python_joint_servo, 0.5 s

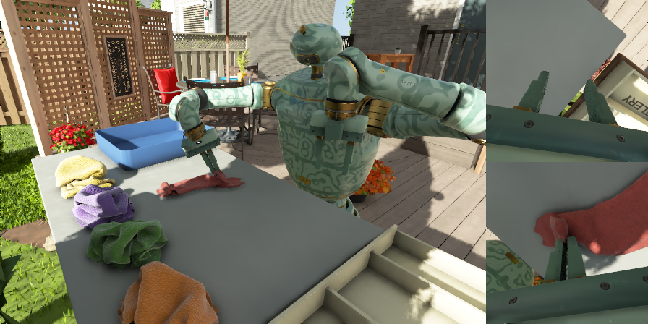R joints 107 28 -85 87 -105 114 -31, 527 -84 856, -33 23 -92, 74 -54 -40, 4. L joints 135 65 -90 120 160 -131 127, 444 288 972, 0 0 -100, -35 94 0, 50. Torso joints 153. Base. Camera 975 620 1232, -58 -72 -39, -78 62 1
right.servo_j([1.870, 0.487, -1.476, 1.518, -1.837, 1.987, -0.543])
right.gripper.move(0.004)
left.servo_j([2.350, 1.126, -1.573, 2.103, 2.791, -2.287, 2.217])
left.gripper.move(0.050)
torso.move(0.153)
base.move(0.000, 0.000, 0.000)

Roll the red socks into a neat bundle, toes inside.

right.servo_j([1.832, 0.481, -1.508, 1.386, -1.814, 1.984, -0.678])
right.gripper.move(0.006)
